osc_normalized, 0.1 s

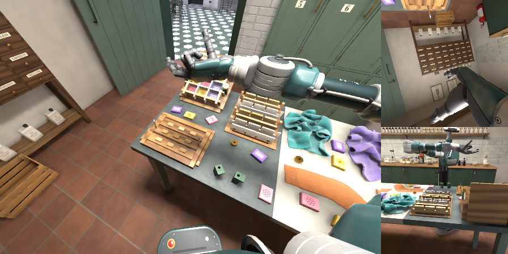R 532 -47 393, 80 45 39, -22 83 -51, 96, tips 15 -12 123, 24 105 124, 6 106 125, -10 40 67, -21 39 60. Base. Camera 128 -12 556, 63 -6 -78, -10 -99 0

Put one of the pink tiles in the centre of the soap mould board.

[0.036, -0.152, -0.126, 0.118, 0.243, -0.156, -1.00, 0.000, 0.000, 0.000, 0.000, 0.000, 0.000, 0.000, 0.000, 0.000, 0.000, 0.000, 0.000, 0.000, 0.000, 0.000, 0.000, 0.000, 0.000]
